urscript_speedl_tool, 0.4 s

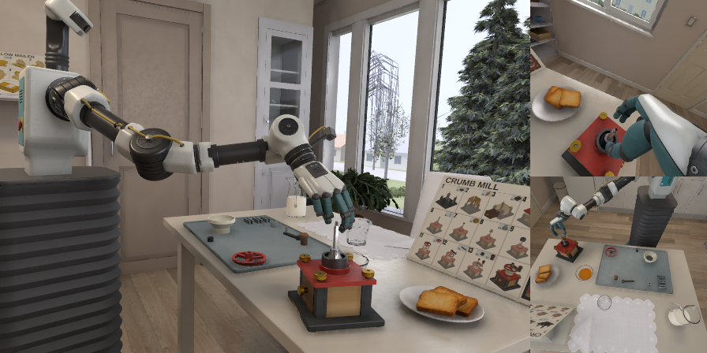R 159 190 776, 27 95 13, 43 0 -90, 44, tips 15 16 125, 24 75 126, 6 75 126, -10 40 66, -21 39 60. Base. Camera 1143, 0 12 99, 100 -3 0

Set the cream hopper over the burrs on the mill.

speedl(in_tool([0.056, -0.106, -0.111, 0.13, -0.11, -0.28]), a=5)
rq_move(186)
set_thumb([0.000, 0.012, 0.000])
set_index([-0.001, -0.007, -0.001])
set_middle([0.000, -0.007, -0.001])
set_ring([0.000, 0.000, 0.000])
set_little([0.000, 0.000, 0.000])
set_base([0.000, 0.000, 0.000])
